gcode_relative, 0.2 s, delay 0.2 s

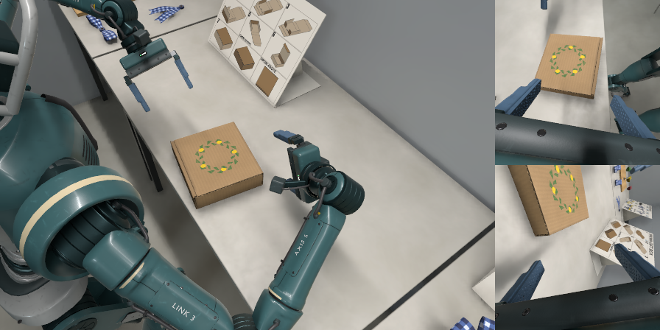R 448 -293 1000, 29 79 -53, 18 50 85, 110. L 374 27 1033, -3 -67 -74, -90 34 -26, 109. Base. Camera 44 -563 1616, 43 41 -80, 70 -72 1

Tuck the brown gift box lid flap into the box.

M2
